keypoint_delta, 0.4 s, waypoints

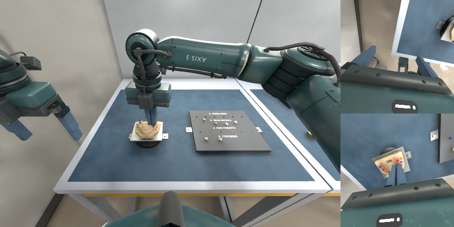R -56 276 295, -1 100 -1, 99 0 -13, 3. L -276 227 197, 0 100 0, 100 0 0, 110. Base. Head 0 40. Camera 351, 0 64 77, 100 0 0

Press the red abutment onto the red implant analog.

R500506500505499500496499501 L500500500 B500500500
